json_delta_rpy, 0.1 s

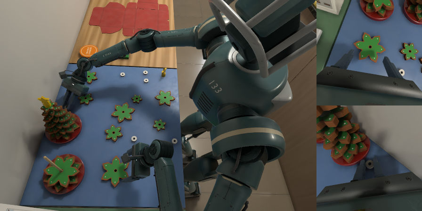R 685 -87 21, 40 68 -61, 86 -50 1, 23. L 382 200 57, 57 3 -82, 6 -100 1, 85. Base. Camera 308 422 829, -5 -55 -84, -100 -1 6

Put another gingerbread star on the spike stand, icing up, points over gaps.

{"right": {"position": {"x": -3.7, "y": 2.3, "z": 17.2}, "grip": 0.13}}
